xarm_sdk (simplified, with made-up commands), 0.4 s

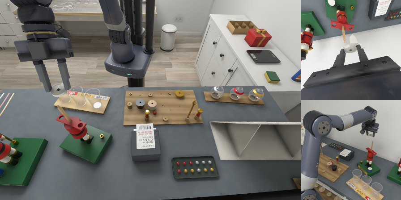R 635 68 361, 49 23 -84, -43 90 0, 38. Base. Camera 839 378 667, -59 -13 -79, -25 97 3
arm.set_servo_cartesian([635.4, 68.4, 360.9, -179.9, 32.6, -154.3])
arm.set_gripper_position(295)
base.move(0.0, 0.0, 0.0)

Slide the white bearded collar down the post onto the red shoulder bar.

arm.set_servo_cartesian([658.8, 56.7, 361.0, -179.7, 33.0, -156.5])
arm.set_gripper_position(0)
